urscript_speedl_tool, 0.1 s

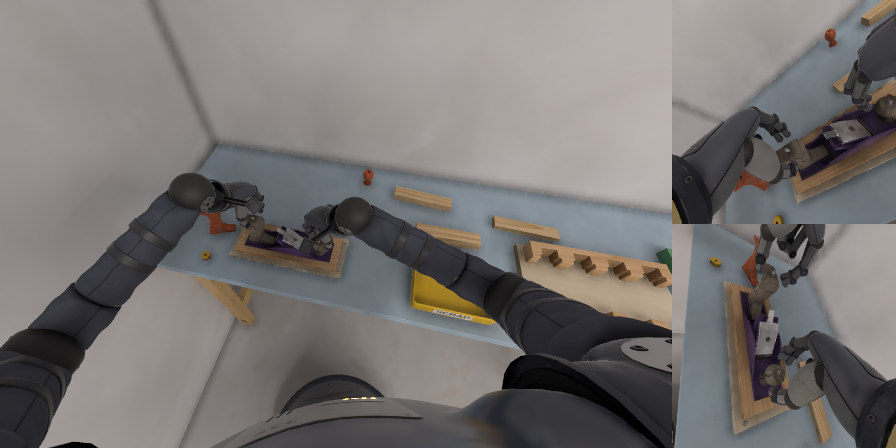R -42 600 375, 0 100 -1, -63 1 77, 45, tips 15 16 125, 24 76 126, 6 76 125, -10 40 66, -22 39 60. L -213 550 415, 0 100 0, -23 0 -97, 39, tips 15 -19 125, 24 -74 126, 6 -74 126, -10 -40 66, -21 -39 60. Base. Head -9 55. Camera 679, 0 82 58, 100 0 0

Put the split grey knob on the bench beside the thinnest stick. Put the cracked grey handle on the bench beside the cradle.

speedl(in_tool([-0.002, 0.002, 0.040, 0.00, 0.00, 0.00]), a=5) # right
rq_move(159) # right
set_thumb([0.001, 0.019, 0.001]) # right
set_index([0.000, -0.032, 0.000]) # right
set_middle([0.000, -0.022, 0.000]) # right
set_ring([0.000, 0.000, 0.000]) # right
set_little([0.000, 0.000, 0.000]) # right
speedl(in_tool([0.003, -0.003, 0.044, 0.00, 0.00, 0.00]), a=5) # left
rq_move(175) # left
set_thumb([0.000, -0.017, 0.000]) # left
set_index([0.001, 0.026, 0.000]) # left
set_middle([0.000, 0.019, 0.000]) # left
set_ring([0.000, 0.000, 0.000]) # left
set_little([0.000, 0.000, 0.000]) # left
set_base([0.000, 0.000, 0.00])
set_head([0.00, 0.00])
